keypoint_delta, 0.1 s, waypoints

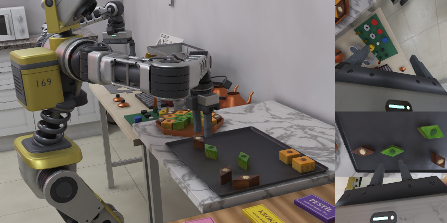R 74 441 1236, 0 100 1, 54 1 -84, 39. L -217 307 1780, 0 100 0, -92 0 40, 110. Base. Camera 528, -2 29 96, 100 7 0

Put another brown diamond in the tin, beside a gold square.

R519501422501500500500500499 L500500500500500502499501499 B500500500
